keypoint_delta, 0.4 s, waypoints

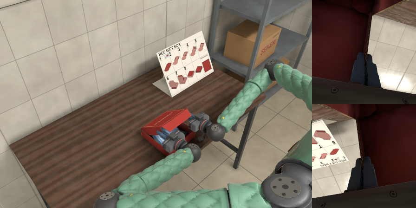R 153 1076 1095, -67 10 74, -74 -4 -67, 2. L 15 1076 964, -70 9 70, -70 4 -71, 2. Base. Camera 1214, 0 68 74, 100 0 0

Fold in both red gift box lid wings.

R509519498489482492497484497 L502519491508483509503485502 B500500500
